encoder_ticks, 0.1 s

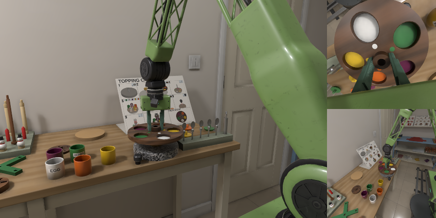R joints -6 27 128 0 24 21, 649 62 91, 0 0 -100, 25 97 0, 39. Torso joints 611. Base. Camera -96 443 376, 85 -47 -23, -49 -87 0
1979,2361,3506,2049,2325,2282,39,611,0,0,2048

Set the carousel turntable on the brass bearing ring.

1979,2362,3508,2049,2321,2282,29,612,0,0,2048
